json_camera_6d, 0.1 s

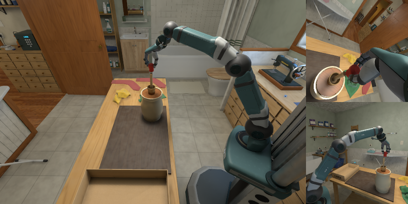R -11 -230 868, 1 78 63, -82 -35 45, 32, tips 16 23 124, 21 71 125, 4 71 125. Camera 799, -1 -78 -62
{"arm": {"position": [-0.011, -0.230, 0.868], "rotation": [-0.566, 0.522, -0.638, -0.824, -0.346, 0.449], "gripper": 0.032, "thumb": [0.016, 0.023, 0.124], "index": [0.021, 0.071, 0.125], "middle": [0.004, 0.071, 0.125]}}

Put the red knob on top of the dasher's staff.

{"arm": {"position": [-0.012, -0.214, 0.868], "rotation": [-0.556, 0.528, -0.642, -0.831, -0.338, 0.442], "gripper": 0.018, "thumb": [0.016, 0.041, 0.120], "index": [0.020, 0.059, 0.122], "middle": [0.005, 0.063, 0.123]}}
